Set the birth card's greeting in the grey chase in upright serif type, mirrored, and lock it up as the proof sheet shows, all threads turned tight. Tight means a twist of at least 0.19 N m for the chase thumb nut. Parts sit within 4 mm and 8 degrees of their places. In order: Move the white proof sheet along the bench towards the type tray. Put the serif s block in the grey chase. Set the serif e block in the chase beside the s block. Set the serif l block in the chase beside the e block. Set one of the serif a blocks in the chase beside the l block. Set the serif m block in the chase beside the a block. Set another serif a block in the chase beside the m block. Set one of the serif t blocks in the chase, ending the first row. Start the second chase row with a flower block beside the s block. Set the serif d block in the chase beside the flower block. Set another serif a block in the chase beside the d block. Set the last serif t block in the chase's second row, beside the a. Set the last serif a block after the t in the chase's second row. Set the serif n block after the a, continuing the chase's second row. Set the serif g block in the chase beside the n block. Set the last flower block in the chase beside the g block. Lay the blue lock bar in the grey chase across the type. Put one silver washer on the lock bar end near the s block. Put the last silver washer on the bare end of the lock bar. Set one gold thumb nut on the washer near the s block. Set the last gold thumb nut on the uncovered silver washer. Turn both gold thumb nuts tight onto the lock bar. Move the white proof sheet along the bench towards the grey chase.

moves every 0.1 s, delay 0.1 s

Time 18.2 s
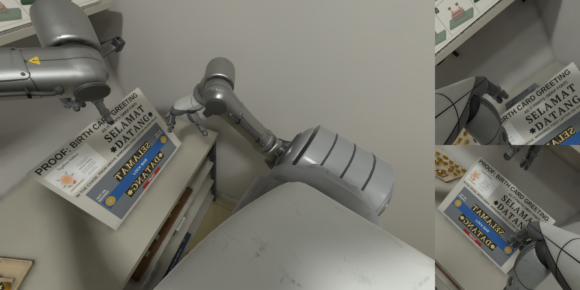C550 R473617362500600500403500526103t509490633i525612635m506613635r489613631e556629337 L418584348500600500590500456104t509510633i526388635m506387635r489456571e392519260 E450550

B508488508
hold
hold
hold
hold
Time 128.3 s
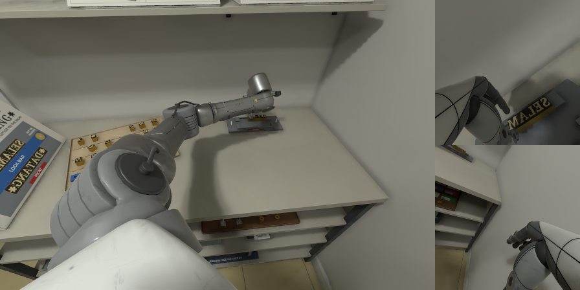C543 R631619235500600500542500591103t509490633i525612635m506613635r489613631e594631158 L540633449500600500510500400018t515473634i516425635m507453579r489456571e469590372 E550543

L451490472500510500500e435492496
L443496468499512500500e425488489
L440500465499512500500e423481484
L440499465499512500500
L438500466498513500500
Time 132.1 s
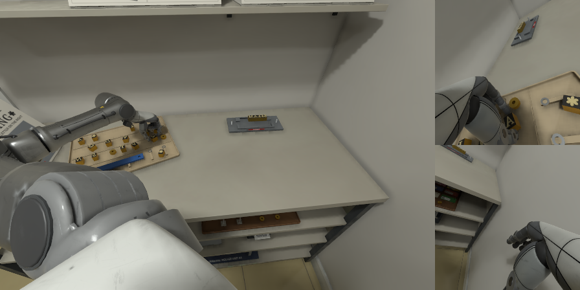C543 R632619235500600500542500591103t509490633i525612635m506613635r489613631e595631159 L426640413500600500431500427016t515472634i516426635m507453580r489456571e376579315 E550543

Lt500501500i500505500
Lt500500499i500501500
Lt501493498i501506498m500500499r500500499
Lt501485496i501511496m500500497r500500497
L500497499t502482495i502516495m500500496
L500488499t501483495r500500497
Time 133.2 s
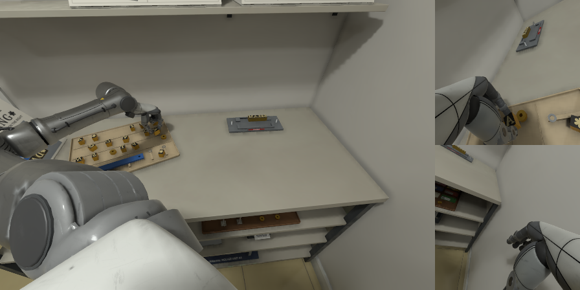C543 R632619235500600500542500591103t509490633i525612635m506613635r489613631e595631159 L432630415500600500435500424009t516467634i516431635m507453574r489456565e377575318 E550543

L560497519500487500500t501484496m500500497r500499497
L562498519501487500500t501484495m500500497r500499498
L562497519501486500500t501484495m500499497r500499498
L562497519501486499500t501484495r500498499
L562497519501487499500t501485495r500499499
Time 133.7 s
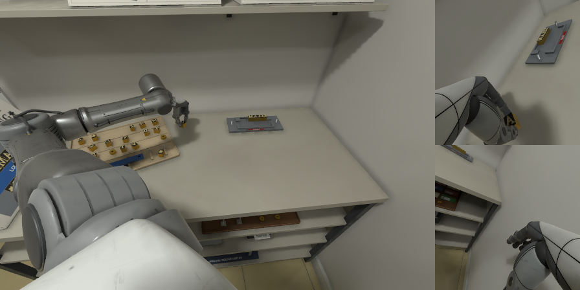C543 R632619235500600500542500591103t509490633i525612635m506613635r489613631e595631159 L463628425499600499454499411009t516467634i516431635m507453569r489454561e390576339 E550543

L561497519501487500500t501485495
L561497519502487500500t501485496i503516495
L562497519502487499500t501485496
L562498519501487499500t501485496
L563497519501487500500t501484495
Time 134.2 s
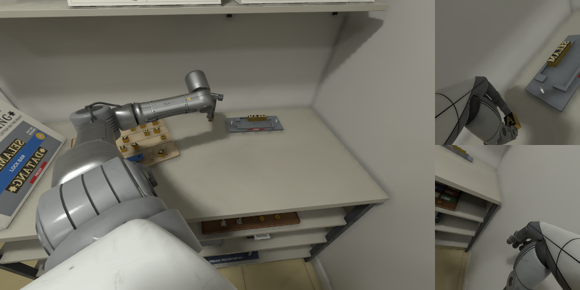C543 R632619235500600500542500591103t509490633i525612635m506613635r489613631e594631158 L495628436500600500477500403010t516467634i517431635m507452568r489453560e416585359 E550543

L563497518501487500500t501484495
L561497517501487500500t501484496
L555499515501488500500t501485496
L546501513501491500500t501485496
L531506508501494500500t501484495
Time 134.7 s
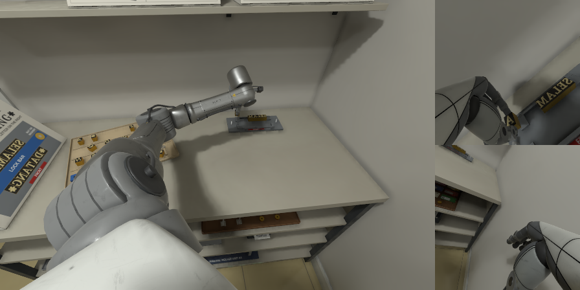C543 R631619235500600500542500591103t509490633i525612635m506613635r489613631e594631158 L526627446500600499501499400009t516467634i517431635m507452568r489453560e453593370 E550543

L518511504501496500500t501484495
L508509500t501484495
Lt501485495
Lt501485495
L499499499t501485495
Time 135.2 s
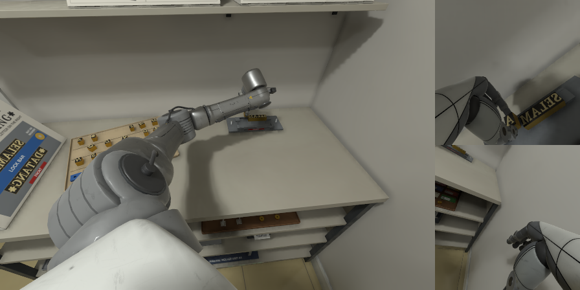C543 R631619235500600500542500591103t509490633i525612635m506613635r489613631e594631158 L535631449500600500508500400009t516467634i517431635m507452568r489453560e466595370 E550543

L499500499t501485496
L499506499t501485496
L499511499500499499500t501485496
L499513499t501484496
L500511499t501484496
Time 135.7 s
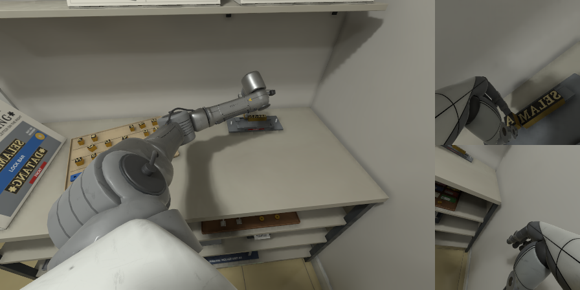C543 R631619235500600500542500591103t509490633i525612635m506613635r489613631e594631158 L535634449500600500508500400010t516467634i517431635m507452568r489453560e466596370 E550543

L501507500t501484495
L502503501t501484495
L502501500t501484495
L501501500t501484495
L500500500t501484495
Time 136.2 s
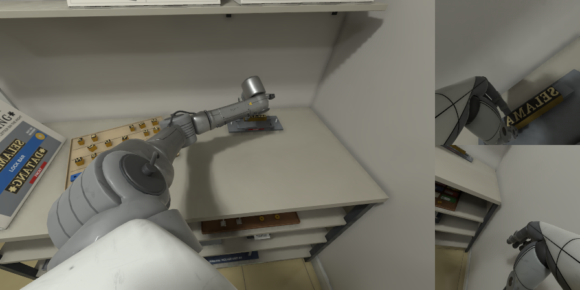C543 R631619235500600500542500591103t509490633i525612635m506613635r489613631e594631158 L535638449500600500509500400010t516468634i517432635m507452568r489453560e467598369 E550543

Lt501483495i502515495
Lt501483495
Lt501483495
Lt501487497i501511497
Lt500496499i500504499
Lt500501500i500499500
hold
Li501499500
Lt500500499i500499500
Lt500502500i500497500
Lt500503500i500497500
hold
Lm500501503r500501503
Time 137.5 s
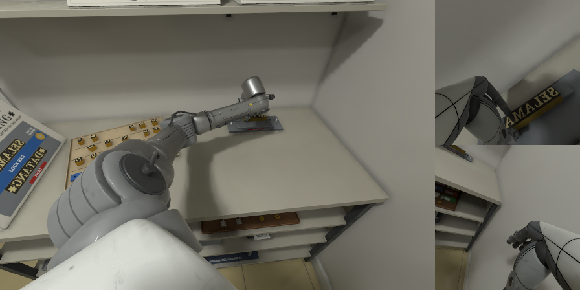C543 R631619235500600500542500591103t509490633i525612635m506613635r489613631e594631158 L536638450500600500509500400016t515472634i517428635m507452568r489453560e467598369 E550543

Li500499500m500501506r500501505
Li499499500m500500506r500501506
Li499499500m500500507r500501506
Li499499500m500500506r500501505
L499497499m500501504r500502505
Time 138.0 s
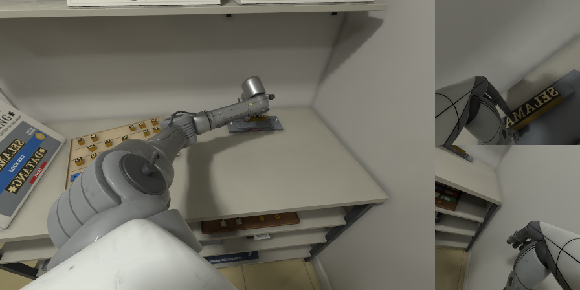C543 R631619235500600500542500591103t509490633i525612635m506613635r489613631e594631158 L536638450500600500509500400018t515473634i516426635m507453575r489455566e467598369 E550543

L499487499m500500502r500501503
L495478497500499500500m500500502
L481476492500498500500
L465481485500497500500e464495500
L450489480500497501500e450497496
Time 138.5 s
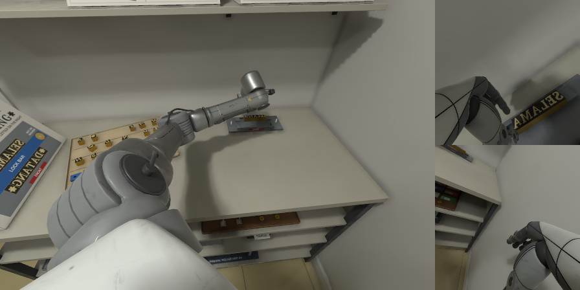C543 R631619235500600500542500591103t509490633i525612635m506613635r489613631e594631158 L532631448501600500510500401018t515473634i516425635m507453580r489456571e463596370 E550543

L441496477499496500500e443500490
L437499476499495500500e440499485
L436500475499495501500e440495482
L437500475499495501500
L437499475499495500500
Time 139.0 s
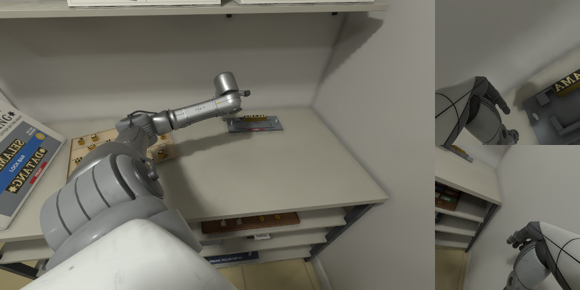C543 R632619235500600500542500591103t509490633i525612635m506613635r489613631e594631158 L503629437501600501517501402018t515473634i516425635m507453580r489456571e432595364 E550543

L437499475499495500500
L437500474499495501500
L437500474499495501500
L436499475499495501500
L437500475499495501500e458494460
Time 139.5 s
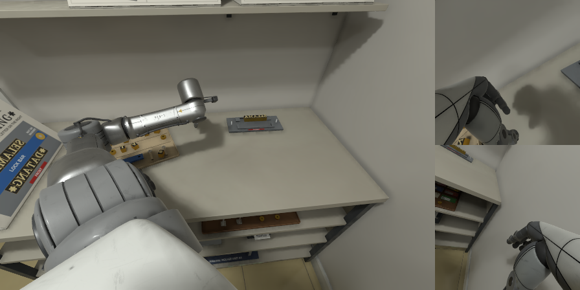C543 R632619235500600500542500591103t509490633i525612635m506613635r489613631e594631158 L470629424501600501526501403018t515473634i516425635m507453580r489456571e403591348 E550543

L437500475499495501500e462496457
L437500474499495501500e466499454
L436499474499495501500e470501452
L436500474500495501500e472500450
L436500475500495501500e476498450
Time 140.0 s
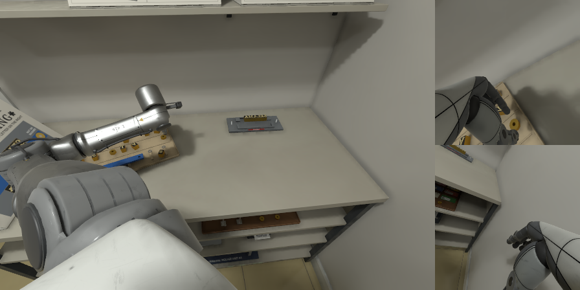C543 R632619235500600500542500591103t509490633i525612635m506613635r489613631e595631159 L438629412501600500534500406018t515473634i516425635m507453580r489456571e384590323 E550543

L437500475500495501500e479497450
L439500475500495501500e483496453
L445501478500495501500e491508458
L454504481500496500500e499516465
L470511487500497500500e503517477
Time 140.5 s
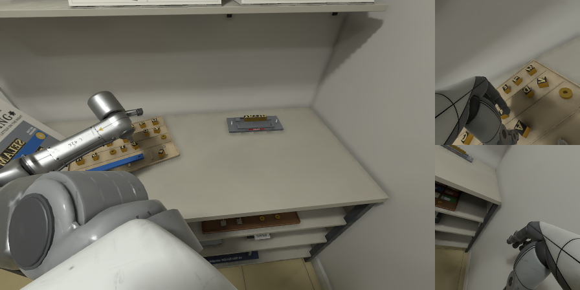C543 R632619235500600500542500591103t509490633i525612635m506613635r489613631e595631159 L406629400500600501542501409018t515473634i516425635m507453580r489456571e374590298 E550543

L485516493
L495512498
hold
hold
hold
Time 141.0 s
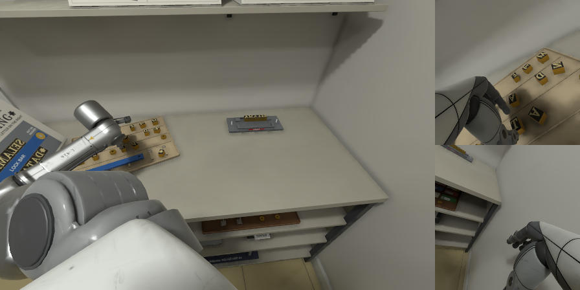C543 R632619235500600500542500591103t509490633i525612635m506613635r489613631e595631159 L397634396500600501544500410018t515473634i516425635m507453580r489456571e375596291 E550543

hold
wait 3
L500504499
L500509499
L500511499
L500510499
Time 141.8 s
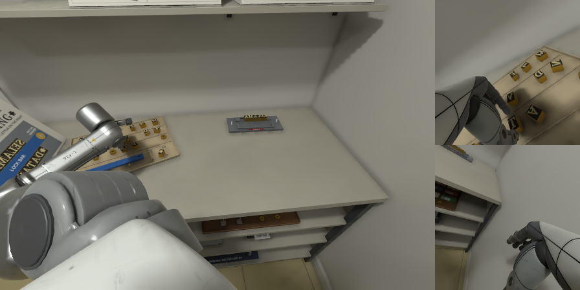C543 R632619235500600500542500591103t509490633i525612635m506613635r489613631e595631159 L397637397500600501544500410018t515473634i516425635m507453580r489456571e375597291 E550543

L500507499
L500503499
hold
hold
L499499499
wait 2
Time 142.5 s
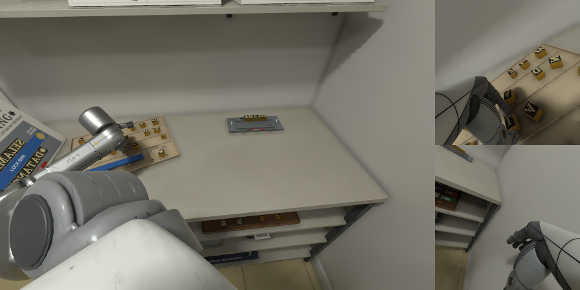C543 R632619235500600500542500591103t509490633i525612635m506613635r489613631e595631159 L397640397500600501544500410018t515473634i516425635m507453580r489456571e376599290 E550543

hold
Lt500496500i500503500
Lt501495500i500505500
Lt501495500
Lt500496500i500505500
Lt500501500i501505500
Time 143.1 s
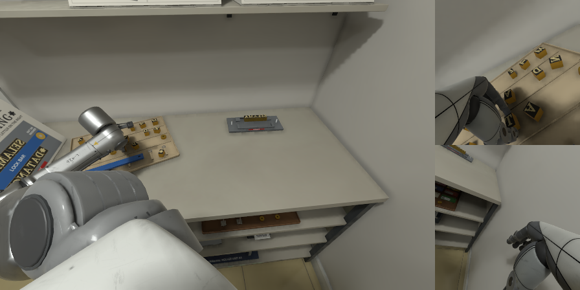C543 R632619235500600500542500591103t509490633i525612635m506613635r489613631e595631159 L397640397500600501544500410012t515469634i516429635m507453580r489456571e376599290 E550543

Lt500497499i500503499
Lt501490497i502509497m500500497r500500498
Lt502483495i502514495r500500497
L500493499t501482495i502515495m500500496r500500497
L501483499t501483495m500500496r500500497
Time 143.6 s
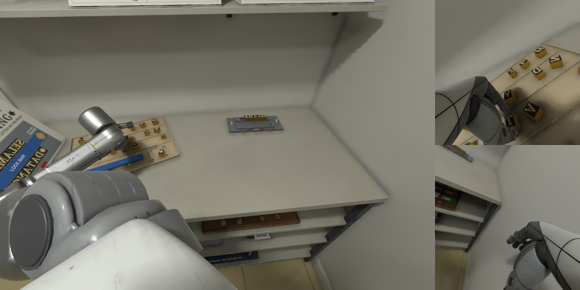C543 R632619235500600500542500591103t509490633i525612635m506613635r489613631e595631159 L397640396500600501544500410009t516468634i517432635m507453578r489456569e376599290 E550543

L508474502t501484495r500500497
L520471507499501500500t501484495m500500497r500500497
L536476513499503500500t501484495m500500497r500499497e502489532
L549488519500505500500t501484495m500500497r500499497e508495539
L557496522500505500500t501484495m500500497r500499497e514500546
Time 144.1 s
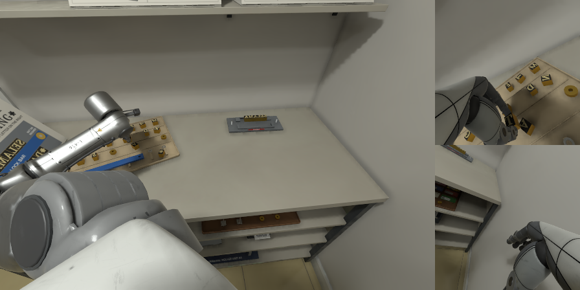C543 R632619235500600500542500591103t509490633i525612635m506613635r489613631e595632159 L408628401500600500542500409009t516468634i516432635m507453573r489456564e376594298 E550543

L560498523500505500500t501484495m500500497r500499497e518502548
L560498523500505500500t501484495m500499497e521501549
L560498523500505499500t501484495r500499498e524499548
L560497522501505499500t501484495r500499499e527498547
L559497522501505499500t501484495m499499499
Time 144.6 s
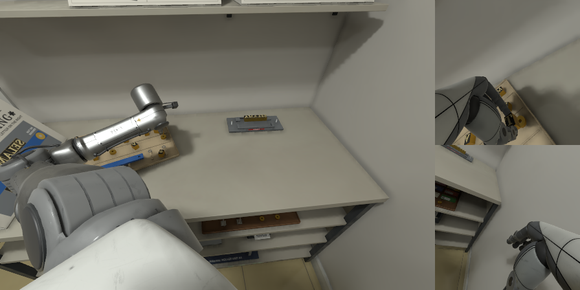C543 R632619235500600500542500591103t509490633i525612635m506613635r489613631e595632159 L440628413500600500533500406009t516467634i516431635m507452568r489454560e386594323 E550543

L559498522500505499500t501484495
L560497523500506499500t501484495i503516495
L560497523501506499500t501484495
L560498522501505499500t501484495
L560498522501505499500t501484495
